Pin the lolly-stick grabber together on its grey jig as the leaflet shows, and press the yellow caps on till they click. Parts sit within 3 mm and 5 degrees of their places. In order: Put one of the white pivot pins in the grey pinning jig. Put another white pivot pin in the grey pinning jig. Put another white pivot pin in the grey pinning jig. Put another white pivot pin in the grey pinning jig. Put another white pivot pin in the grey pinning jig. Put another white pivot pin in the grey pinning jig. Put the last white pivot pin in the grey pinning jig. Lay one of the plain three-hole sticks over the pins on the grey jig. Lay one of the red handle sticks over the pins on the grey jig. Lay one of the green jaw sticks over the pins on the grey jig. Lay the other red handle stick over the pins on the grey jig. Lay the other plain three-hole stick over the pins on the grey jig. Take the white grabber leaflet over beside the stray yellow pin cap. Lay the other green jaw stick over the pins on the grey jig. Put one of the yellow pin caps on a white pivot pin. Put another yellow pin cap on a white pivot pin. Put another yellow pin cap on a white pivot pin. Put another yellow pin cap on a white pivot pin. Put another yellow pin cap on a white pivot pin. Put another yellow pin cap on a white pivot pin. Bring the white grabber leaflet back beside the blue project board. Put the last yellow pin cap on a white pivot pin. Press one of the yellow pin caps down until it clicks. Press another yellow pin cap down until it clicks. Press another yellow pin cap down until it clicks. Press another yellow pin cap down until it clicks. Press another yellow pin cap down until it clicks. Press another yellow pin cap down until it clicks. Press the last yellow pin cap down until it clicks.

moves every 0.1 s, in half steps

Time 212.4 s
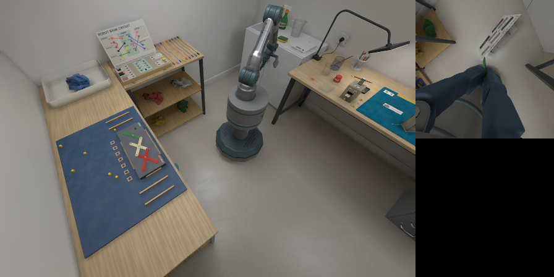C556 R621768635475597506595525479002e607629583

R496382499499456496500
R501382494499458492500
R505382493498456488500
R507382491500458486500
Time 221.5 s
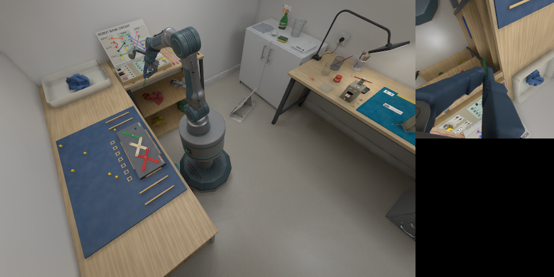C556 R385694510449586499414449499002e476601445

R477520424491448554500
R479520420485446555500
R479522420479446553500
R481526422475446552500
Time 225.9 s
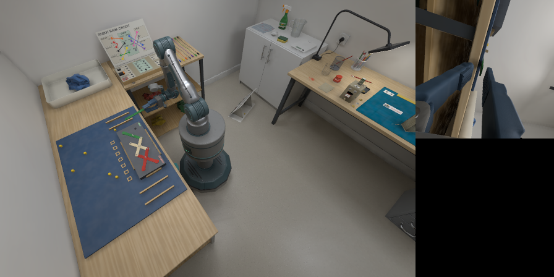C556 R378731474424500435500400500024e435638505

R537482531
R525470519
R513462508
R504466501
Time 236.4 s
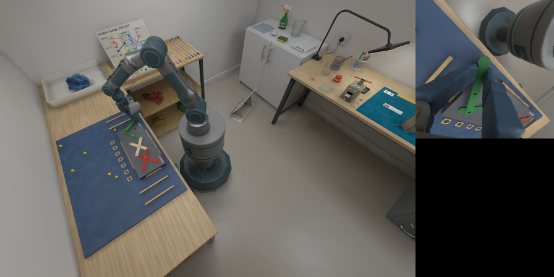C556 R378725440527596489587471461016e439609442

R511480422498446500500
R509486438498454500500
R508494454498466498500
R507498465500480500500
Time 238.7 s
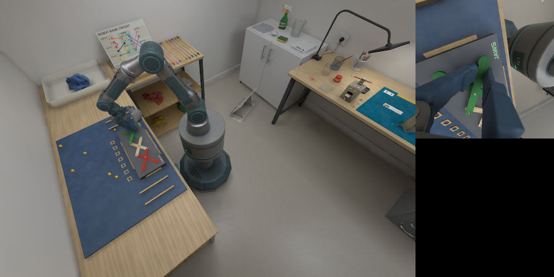C556 R380726420529596500596471501016e438610434

hold
hold
hold
hold
R504498499502500502510
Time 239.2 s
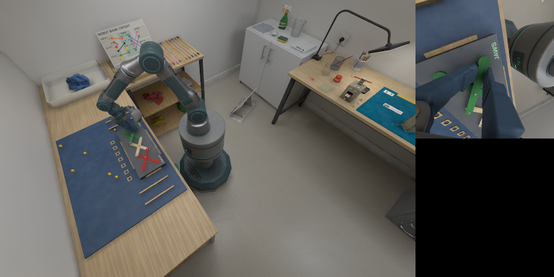C556 R380726420529596500596471501016e438610434

R504498499502500502505
hold
hold
hold
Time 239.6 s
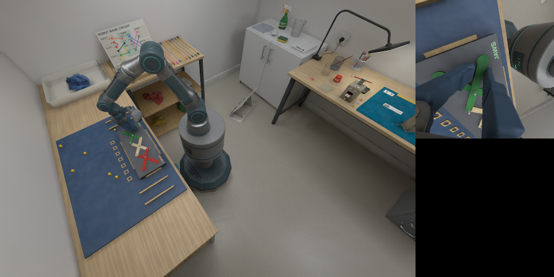C556 R380726420529596501596471501021e438610433

hold
R502486500
R502474498
R499466490
R497468476
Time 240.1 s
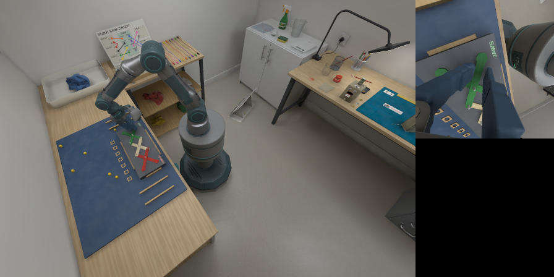C556 R380723419529596501596471501021e440609434

R487478449500502500500
R481490424500504498500
R474500405498508498500
R474502399498508500500
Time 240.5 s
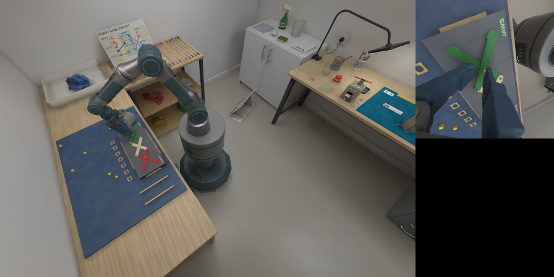C556 R376720405529596501596471498021e436612428

R473504397498508502500
R475504396498506500500
R475504396498508500500
R473504397498508500500
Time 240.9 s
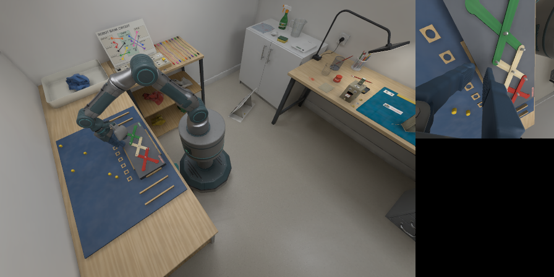C556 R370721385529596499595471493021e429617419

R473504395498508500500
R471506395498506500500
R474506399498506500500
R474504405498508500500
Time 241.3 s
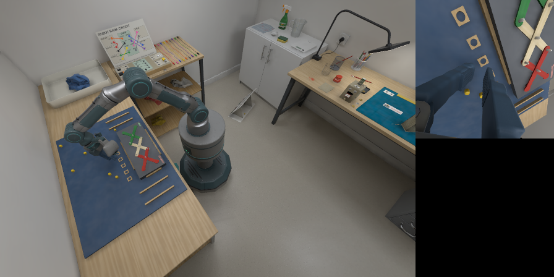C556 R363723363530596498595470489021e421626408

R478504416498508500500
R480506428498506502500
R486508443
R490508457496504501500
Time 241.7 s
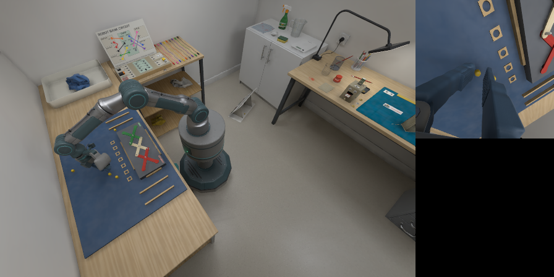C556 R359724348529596497594471485021e416634400

R494510473
R496508486
R499504496
hold
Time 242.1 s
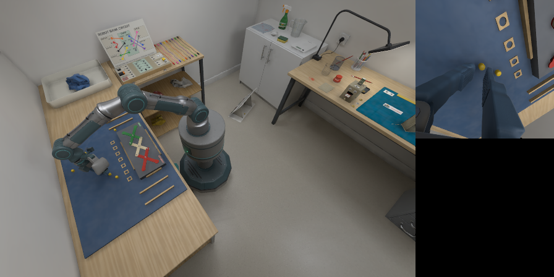C556 R358726344529595495594470484021e415637398

hold
hold
hold
hold
R502498502
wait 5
R506506501
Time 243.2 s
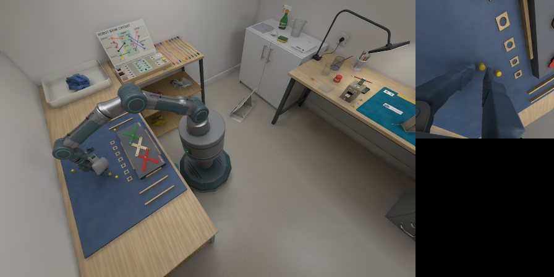C556 R358726344529596495594470484021e415637398

R510516501
R512522500
R510524501
R506520501
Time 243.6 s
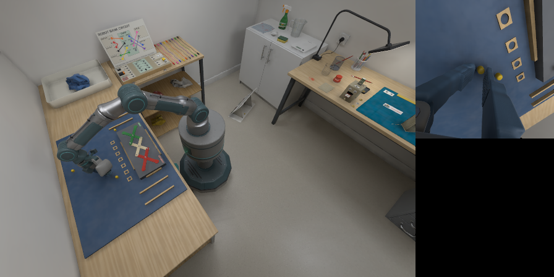C556 R360732344529596495594470484021e415637398

R504516501
R502510500
R502506500
hold
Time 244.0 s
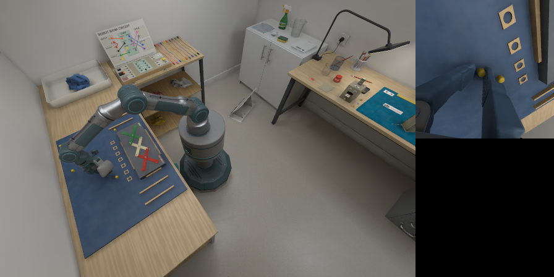C556 R360733344529596495594471484021e414638397

hold
R502502500500500500489
hold
hold
hold
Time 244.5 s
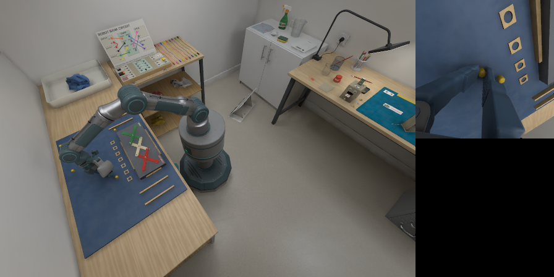C556 R360734344529596495594471484013e414638397

hold
R502500502500500500496
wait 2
R505488503
R511476509
R532466526
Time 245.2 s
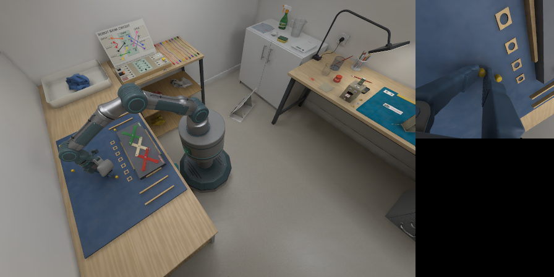C556 R361731345529596495594471484013e415636398

R555464545
R573464558
R582466565
R584470567
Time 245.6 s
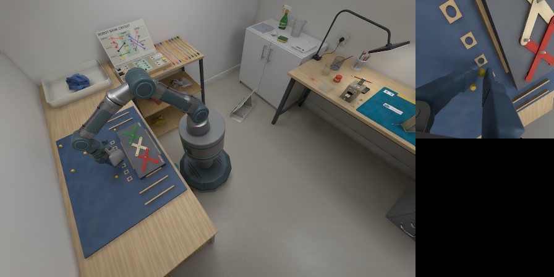C556 R376725357528596495594471484013e427623406

R582472565
R573476558
R564480552
R552486541
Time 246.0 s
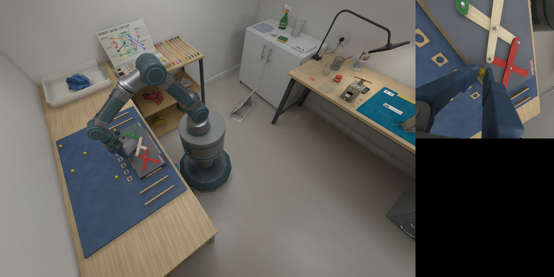C556 R390721368529596495594471484013e440613415

R541492533
R527500520
R516504512
R507504505
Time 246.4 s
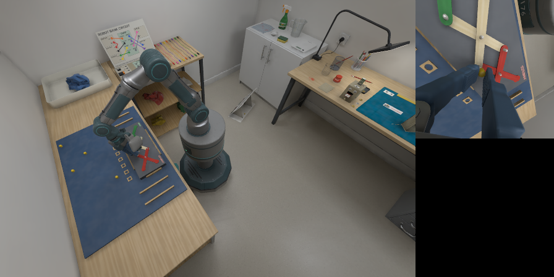C556 R395721372529596495594471484013e444610419

hold
hold
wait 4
R500506502
R500512502
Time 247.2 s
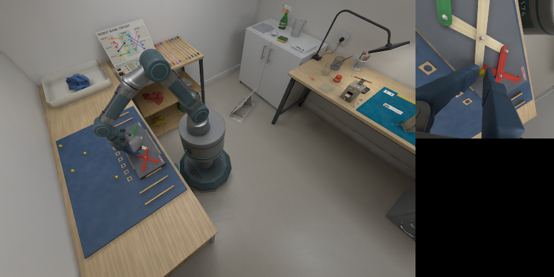C556 R395722372529596495594471484013e444610418

R500516502
R500514502
R500510502
hold
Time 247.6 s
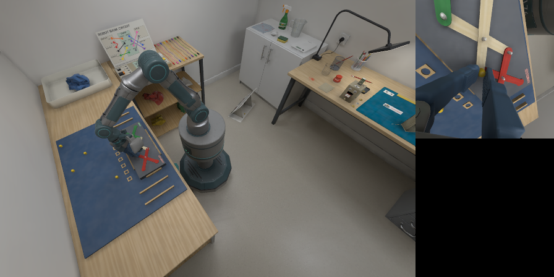C556 R394725372529596495594470484013e442611418

R502500500
hold
hold
hold
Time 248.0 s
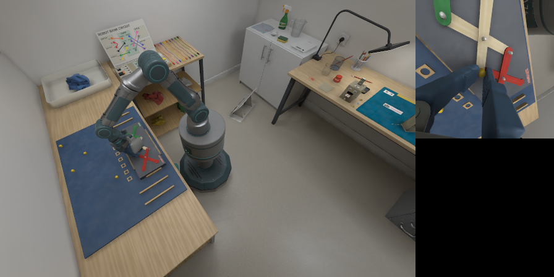C556 R395725372529596495594470484013e442611418

R502498502500500500510
R502498502500500500506
hold
hold
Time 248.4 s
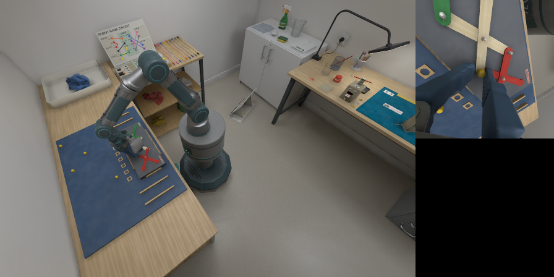C556 R395725372529596495594470484019e442611418

hold
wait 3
R500486500
R500474498500500500503
R492468489500500500503
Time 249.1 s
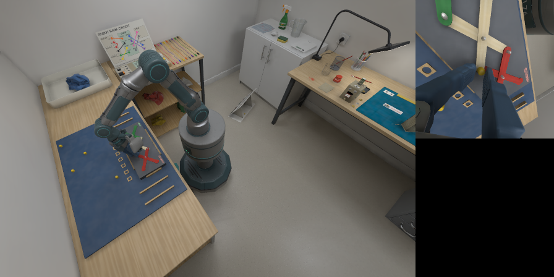C556 R394723372529596495594470484019e443610418

R480472473500500500503
R460488447
R445500425
R437510414
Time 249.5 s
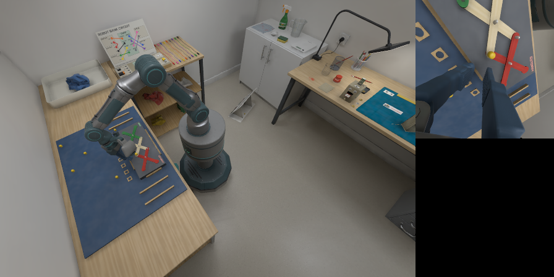C556 R387720362529595496594470484022e437615412

R437512414
R445512423
R450512432
R460512447498500502500
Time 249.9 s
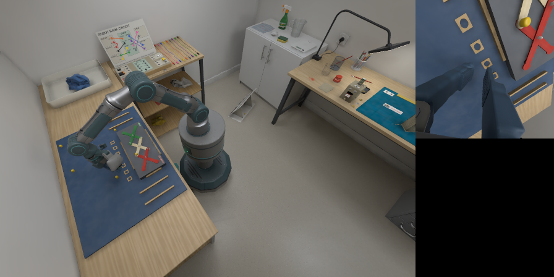C556 R375723346530595496594470484022e426626402

R470514460
R483512476
R490510487
hold
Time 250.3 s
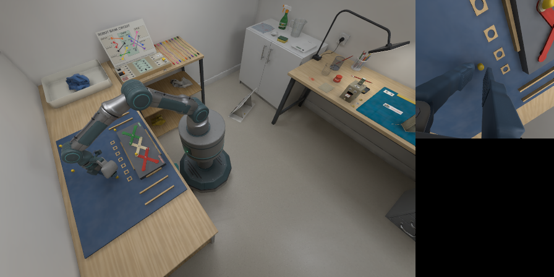C556 R370726340529596496594471484022e422631397

R500500500
R502498502
hold
hold
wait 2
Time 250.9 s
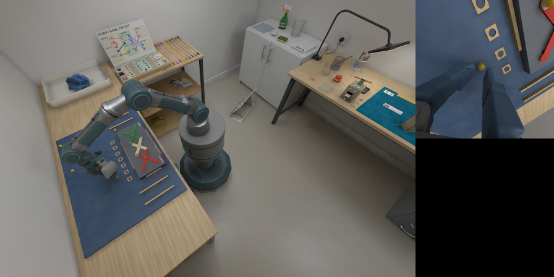C556 R370726340529596496594471484022e422631397

R504506501
R508516503
R510524503
R510524501
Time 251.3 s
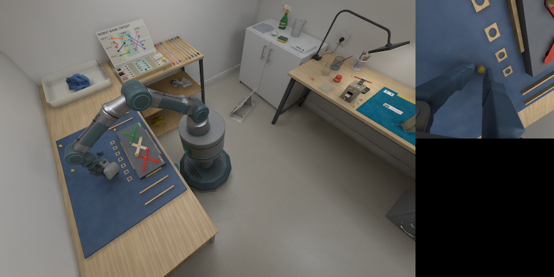C556 R371730340529596496594471484022e422631397

R506520501
R504516501
R502510502
R502506502
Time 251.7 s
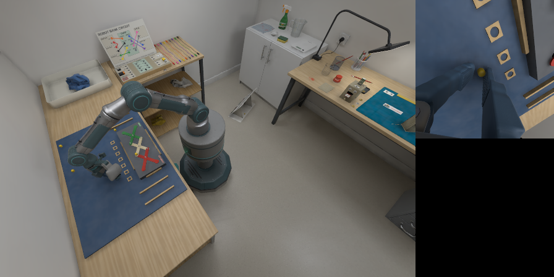C556 R371733340529596495594471484022e421632396

hold
hold
R502502502500500498488
hold
hold
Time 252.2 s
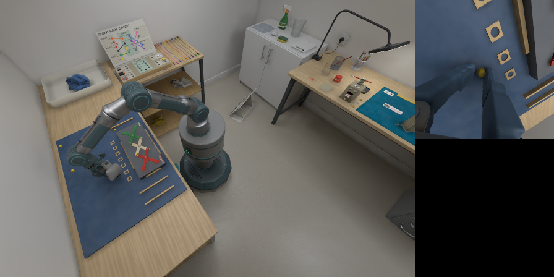C556 R371734340529596495594471484015e421632396

hold
hold
hold
R502500502500500502496
hold
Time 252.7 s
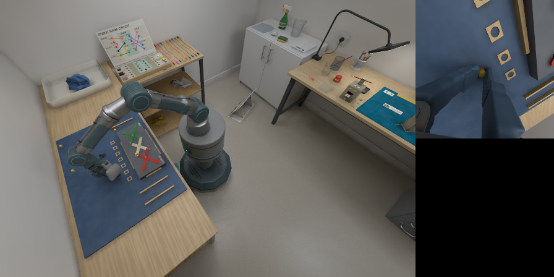C556 R371734340529596495594471484013e421632396

hold
R505488503
R511476509
R534464526
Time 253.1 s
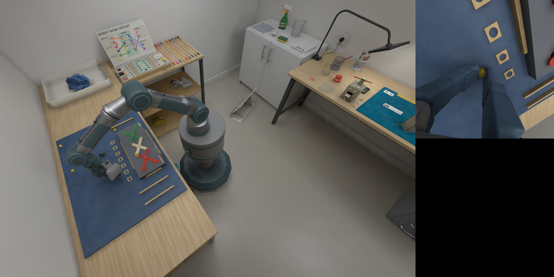C556 R372732340529596496594471484013e422631397

R558462542
R579464558
R586468565
R588472566
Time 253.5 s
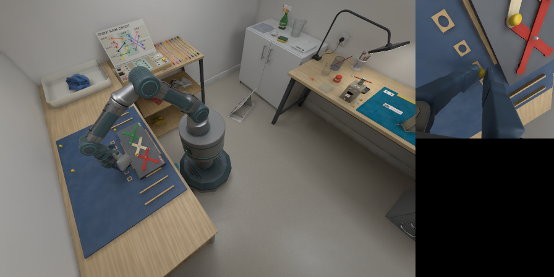C556 R386725350528596495595472484013e434618406

R586472565502498498500
R579476558
R568480551
R554488541
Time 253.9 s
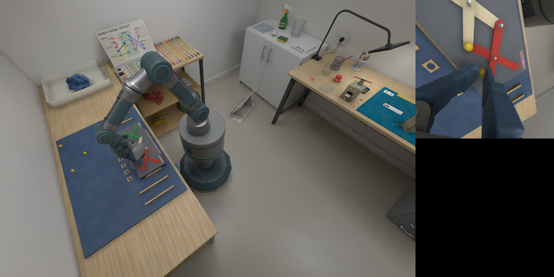C556 R402721362528596495595471485013e447609416

R543492532
R529500520
R516504512
R507504505
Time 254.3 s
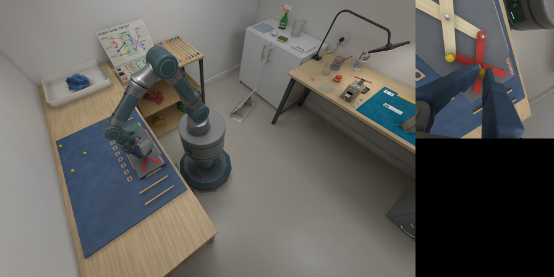C556 R409721367529596496594471485013e452607419

R503500504
hold
hold
hold
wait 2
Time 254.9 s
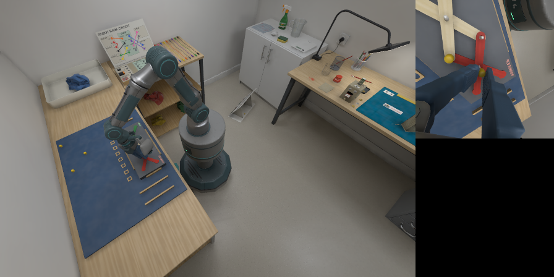C556 R409721367529596496594471485013e452607419

R500506502
R500512502
R500516502
R500514502
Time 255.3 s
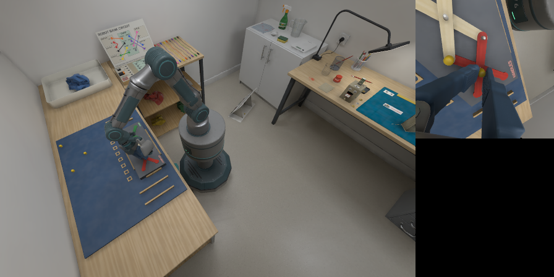C556 R409723367529596496594471485013e451608418

R500510502
R502504502
R502500502
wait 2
R502498502500500500510
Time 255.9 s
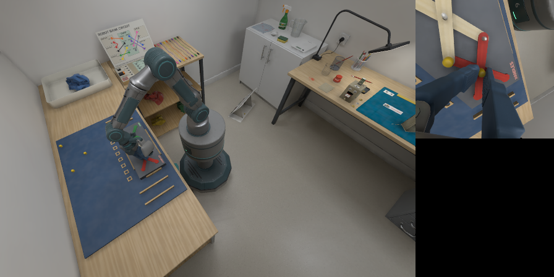C556 R409725367529596496594471485013e450608418

R502498502500500500506
hold
R500498500
hold
